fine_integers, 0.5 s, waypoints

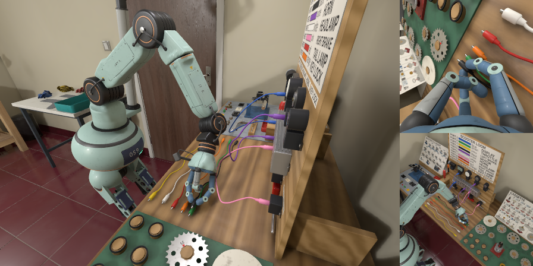R 480 -208 857, 2 -71 -70, -1 70 -71, 18, tips 0 28 101, 11 1 144, -12 0 144. Base. Camera 658 -554 1305, -35 80 -48, 92 38 -4
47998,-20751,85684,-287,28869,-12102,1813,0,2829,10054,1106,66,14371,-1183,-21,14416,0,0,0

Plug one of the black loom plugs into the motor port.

37139,-16805,86790,-2663,28505,-12087,373,0,2836,10046,-573,-148,13465,599,-143,13552,-6,2,1
